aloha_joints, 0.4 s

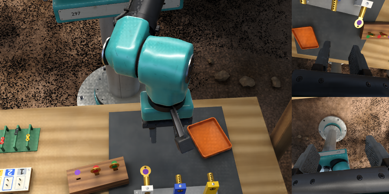R joints -16 12 110 -21 65 27, 504 -246 334, 0 0 -100, 0 -100 0, 94. L joints -22 63 50 -22 70 24, 811 17 181, 11 0 -99, -9 -100 -1, 40. Camera 1164 -86 793, -59 10 -80, 17 98 0
[-0.378, 1.108, 0.874, -0.386, 1.213, 0.415, 0.42, -0.286, 0.207, 1.926, -0.372, 1.139, 0.465, 1.00]

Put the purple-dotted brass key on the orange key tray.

[-0.391, 1.323, 0.578, -0.382, 1.259, 0.373, 0.42, -0.286, 0.207, 1.925, -0.371, 1.139, 0.464, 1.00]
